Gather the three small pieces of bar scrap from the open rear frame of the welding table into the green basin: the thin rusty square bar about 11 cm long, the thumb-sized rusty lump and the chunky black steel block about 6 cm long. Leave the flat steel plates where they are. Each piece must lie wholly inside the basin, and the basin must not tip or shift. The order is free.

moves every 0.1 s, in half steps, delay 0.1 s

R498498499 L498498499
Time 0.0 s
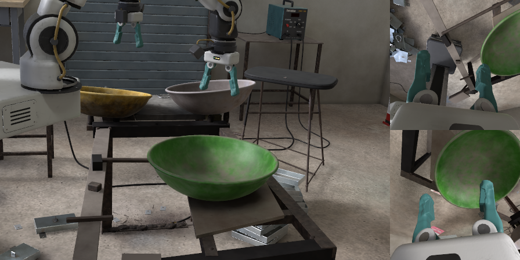C518 R518581559500600500415500553072e453487539 L451569645500600500585500447072e374511626

R479508505
R452524513500500500493
R424540522497496501500 L496498500
R405550528494494503495
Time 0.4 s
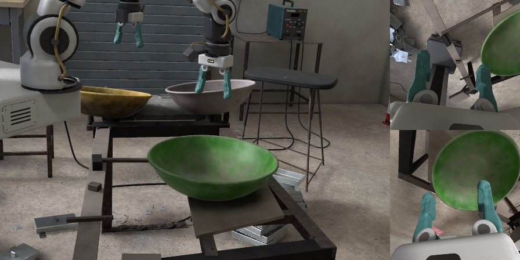C518 R511585561500600500415500553065e451486539 L451569645500600500585500447072e375512626

R397556530493492505500
R395560529493492505500
R395564529490490506500
R395566529490490506500
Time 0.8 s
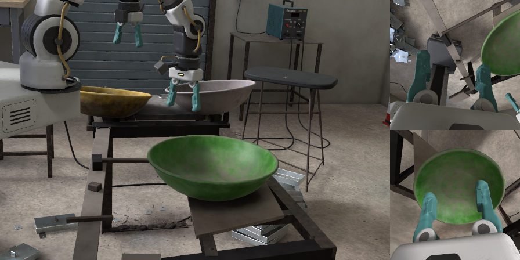C518 R491597567497600494412500548060e448486543 L451569645500600500585500447072e375512626

R398566529490490506500
R398566529490490506500
R400568530490490506500
R401570528491490504500
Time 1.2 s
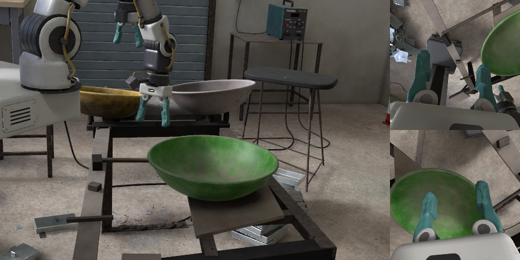C518 R472610573494599486409500542060e449490553 L451569645500600500585500447072e375511626

R403572527491490504500
R404574525491490504500
R408576527491490504500
R409580525491490504500
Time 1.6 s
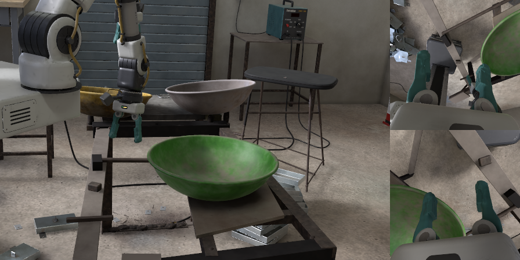C518 R454625578493598479407501536060e448499568 L451569645500600500585500447072e375511626

R415582522491492504500
R425580516494494503500
R441572511496496503500
R460564506
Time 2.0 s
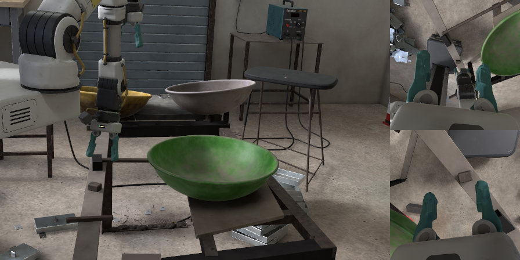C518 R440640582492596473405501532060e443513583 L451569645500600500585500447072e374511626

R478544502
R491522500
hold
hold
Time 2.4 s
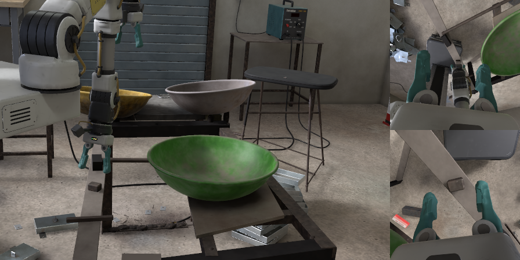C518 R437647582491596474405500532060e442519586 L451569645500600500585500447072e374511626

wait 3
R499496497
hold
hold
R500498500
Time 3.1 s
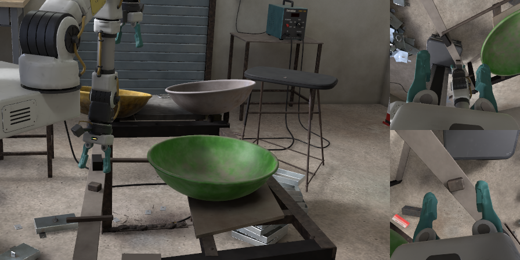C518 R437646582491596474405500532060e442518586 L451569645500600500585500447072e374511626

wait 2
R498510499
R498528499
R499544497
R499550497
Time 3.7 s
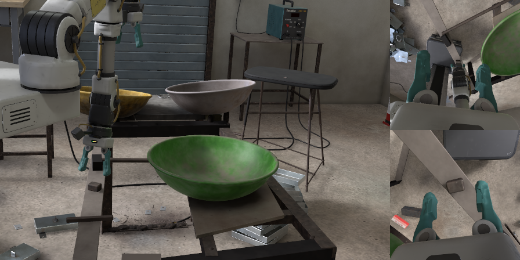C518 R437651582491596473405500532060e442523588 L451569645500600500585500447072e374511626

R497546496
R497538494
R498524495
hold
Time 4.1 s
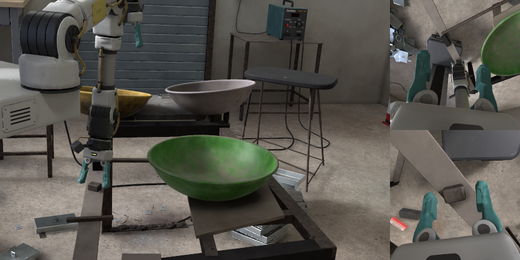C518 R437659581491596473405500532060e442530590 L451569645500600500585500447072e374511626

hold
R498498499500500500460
R498498499500500500460
R498498499500500500460
hold
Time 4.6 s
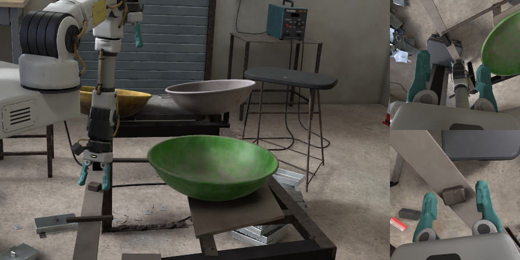C518 R437659581491596474405500532052e442531590 L451569645500600500585500447072e374511626

R500500500500500500460
R500500500500500500467
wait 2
R500474500
R501444498
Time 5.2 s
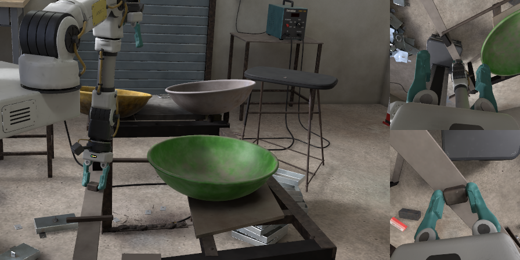C518 R437659581491596473405500532033e442530590 L451569645500600500585500447072e375511626

R503412499
R510396499
R532392499
R557400499
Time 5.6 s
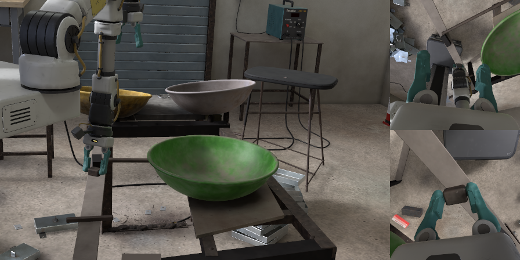C518 R438642582491596474405500532033e442512582 L451569645500600500585500447072e374511626

R581418501
R598432503
R608448502500498500500
R613462502
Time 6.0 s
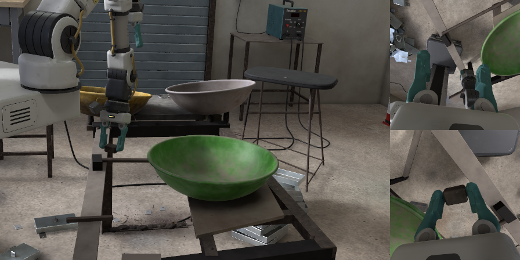C518 R454627582491596474405500532033e449502571 L451569645500600500585500447072e374511626

R615474501
R618484501
R619498499
R619508499
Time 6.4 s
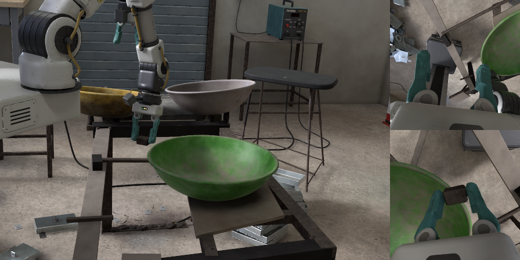C518 R476623583491596474405499531033e458504567 L451569645500600500585500447072e374511626

R615522499
R611534497501498498500
R601552494
R593566492
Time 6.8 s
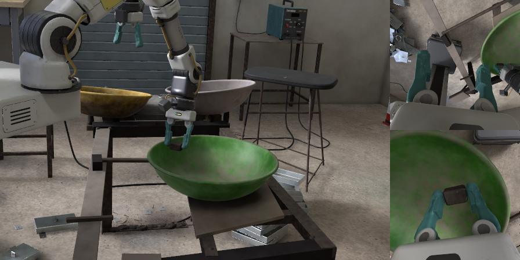C518 R498628582491596474405499530033e469516566 L451569645500600500585500447072e374511626

R575582491
R558590490
R535588490
R519580490
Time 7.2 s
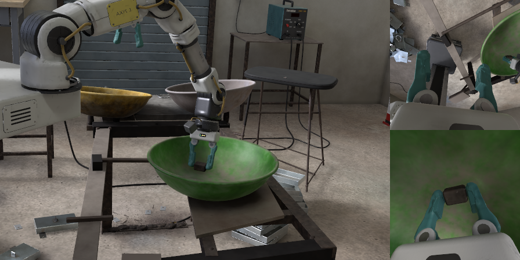C518 R512644580491596473405499530033e477533566 L451569645500600500585500447072e374511626

R507564492
R498546495501498498512
R497526496
hold
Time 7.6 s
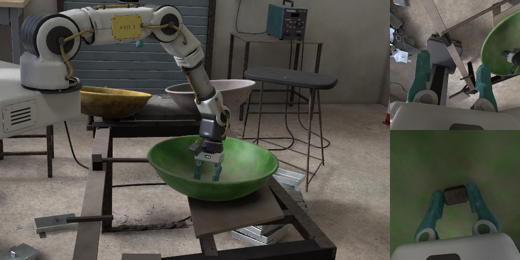C518 R514655579491596474404499529033e479543566 L451569645500600500585500447072e374511626

hold
hold
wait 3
R497496501
hold
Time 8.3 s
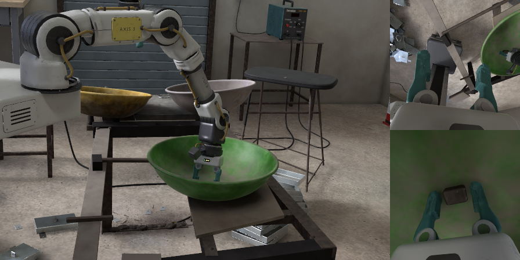C518 R514656579492596474404500529045e479543566 L451569645500600500585500447072e374511626

R496498500
hold
hold
hold
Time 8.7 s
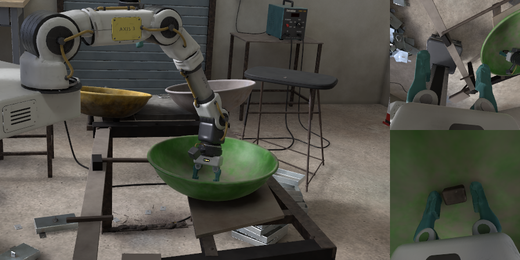C518 R514656579492596474404500529045e479543567 L451569645500600500585500447072e374511626

R498470504
R495442504498502499500
R487410502498508499500
R476398494497514501495
R461396483494524503500
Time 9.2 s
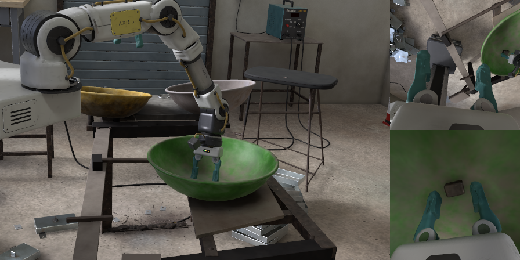C518 R512645579492596474405500532045e476530566 L451569645500600500585500447072e374511626

R443408471491532504492
R426428460490538506500
R417446452489540508500
R409466446489542508500
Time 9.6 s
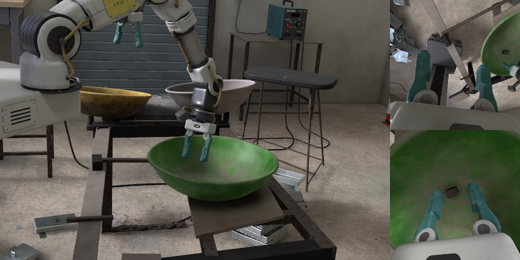C518 R502629574484595472414500551037e471514563 L451569645500600500585500447072e375511626

R406482442491542509500
R405496439491542509500
R406506438493540510500
R408514439493540510500
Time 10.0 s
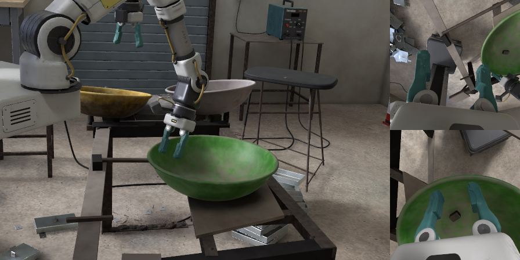C518 R485626563472592472430500572037e468508560 L451569645500600500585500447072e375511626

R407520440493540510500
R411526442493540510500
R411532442494540511500
R414538444497540510500
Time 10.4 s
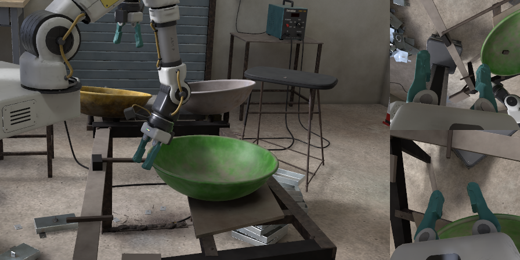C518 R467631552460589477451500587037e471509557 L451569645500600500585500447072e375511626

R416542445497538510500
R420546450498532508500
R429546455497524505500
R442546464498516504500
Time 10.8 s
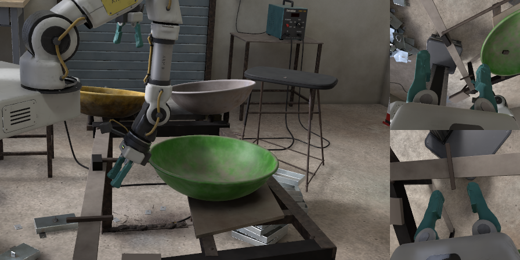C518 R452639542450586486473500596037e480518551 L451569645500600500585500447072e375511626

R459542475
R475528487
R489512494500500500500
hold
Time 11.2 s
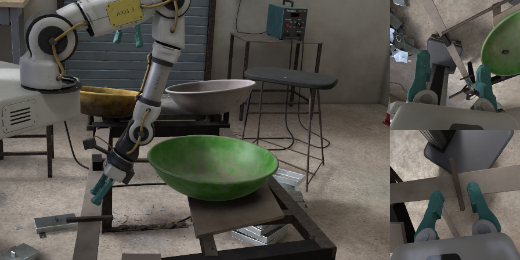C518 R445647538448585488478500598037e484526549 L451569645500600500585500447072e375511626

hold
hold
hold
R500498500
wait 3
R494518499
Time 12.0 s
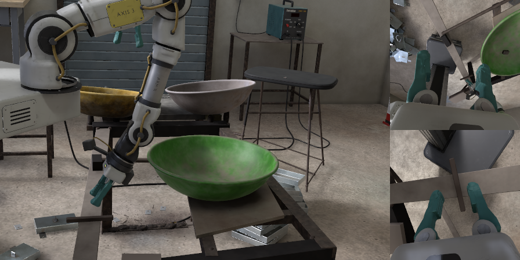C518 R445647538448585488478500598037e484525549 L451569645500600500585500447072e375512626

R489538499
R486552497
R486550497
R488542498
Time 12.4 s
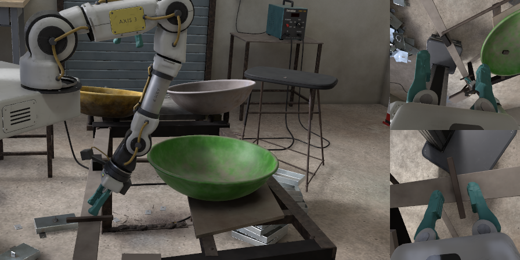C518 R443655537448585488478500598037e487535549 L451569645500600500585500447072e375512626

R489532499
R494518499
R496508498
hold
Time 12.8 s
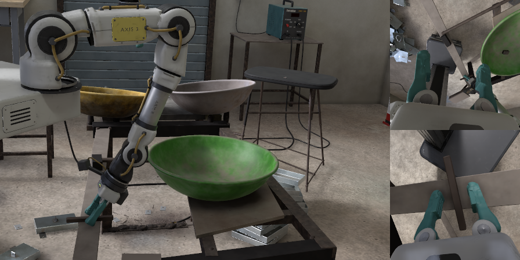C518 R442660537448585488478500598037e488540549 L451569645500600500585500447072e375511626

R498500499500500500490
R498500499500500500490
R498500499500500500490
hold
R498500499500500500469
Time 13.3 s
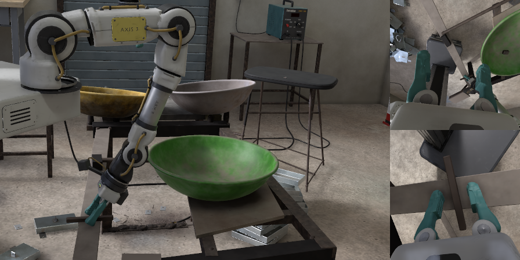C518 R442660537448585488478500598028e488540549 L451569645500600500585500447072e375512626

hold
hold
hold
hold
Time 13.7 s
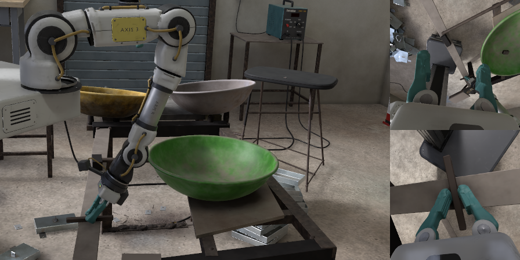C518 R442660537448585488478500598010e488540549 L451569645500600500585500447072e375512626

hold
R498474499
R500444500
R511416506501504498500
R526404514500510500500
R551410528500520500500
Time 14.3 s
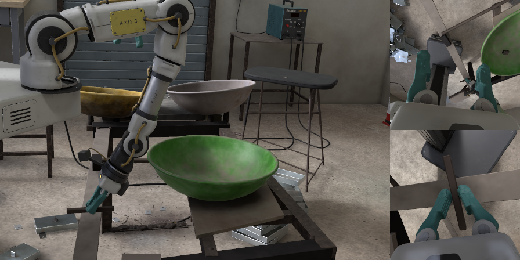C518 R443649538449585489479500598010e485525547 L451569645500600500585500447072e375512626

R572424539499528502500
R583440545499536502500
R586448547500540500500
R588454548500542500500
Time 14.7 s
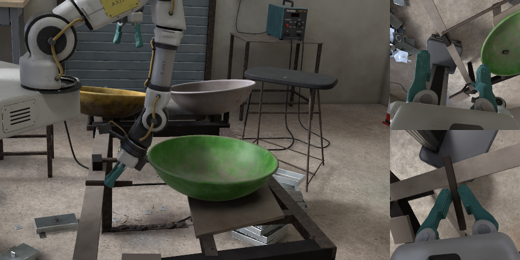C518 R457635545447585499498500600010e479512544 L451569645500600500585500447072e375512626

R590458549500542500500
R590462551500542500500
R589466553501542498500
R591472554503542499500
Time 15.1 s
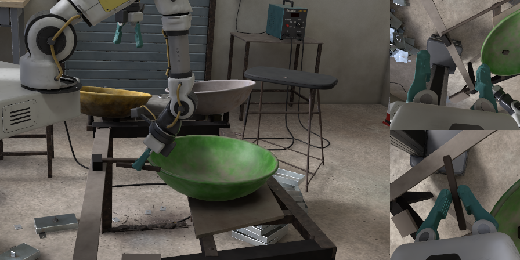C518 R474628554449585512525501597010e477508543 L451569645500600500585500447072e375511626

R591478554503542499500
R590484556500542500500
R593490560501542498500
R589500562501542498500e522534498
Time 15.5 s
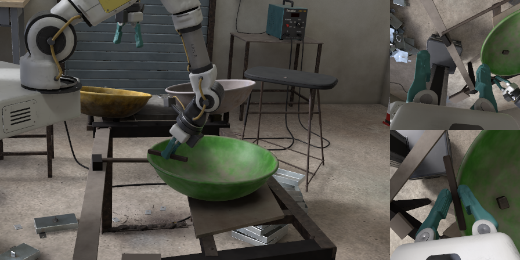C518 R492624565454585526550501586010e479511543 L451569645500600500585500447072e374511626

R588508564501542498500e527542492
R585520565501544498500
R579532564501542498500
R569552565501542498500
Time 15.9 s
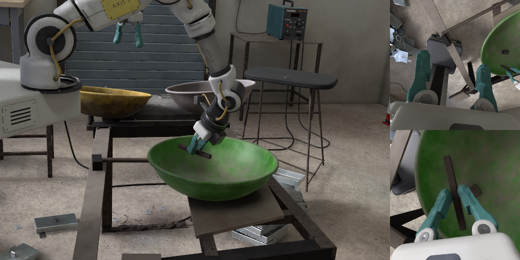C518 R509627577463585538572501569010e484520544 L451569645500600500585500447072e374511626

R559568564501540498500
R544584558501534498500
R530590550501524498500
R515590540499516497500
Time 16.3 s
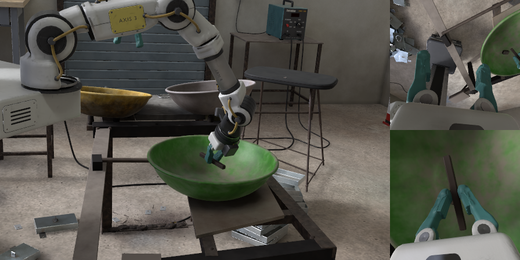C518 R519640589472585545586501551010e488537548 L451569645500600500585500447072e374511626

R504580530
R497564521
R495546513501500498512
R494526506
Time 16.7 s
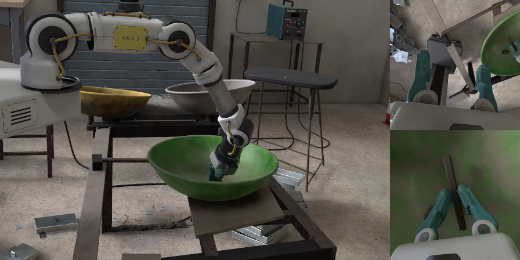C518 R521655594475585546588501547010e487551551 L451569645500600500585500447072e374511626

R495510502501500498500
hold
hold
hold
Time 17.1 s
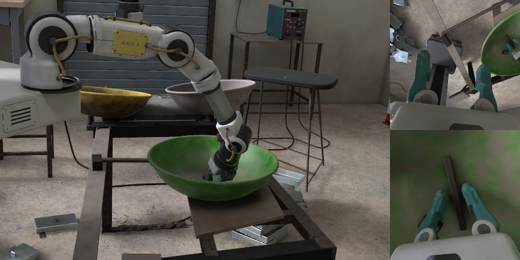C518 R520657595475585547588500547022e487552551 L451569645500600500585500447072e374511626

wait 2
R498470495
R494440490500500500504
R476412489500502500500
R452400492498504499520
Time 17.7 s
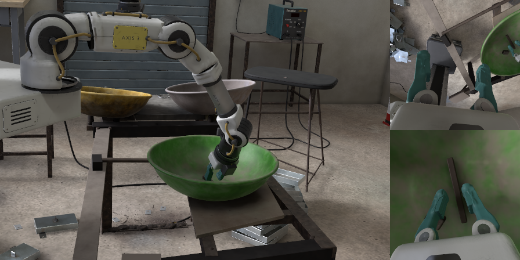C518 R519648594476585547589500546022e488542550 L451569645500600500585500447072e374511626

R426404503496506498500
R409416512496506498533
R393434521496508500500
R386446525496508500500
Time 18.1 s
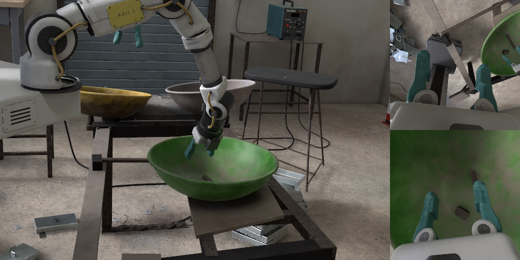C518 R504632595480586546591499542055e482520548 L451569645500600500585500447072e374511626

R381460531496508500500
R380470533496508500500
R377480533494510499500
R376488535494510499500
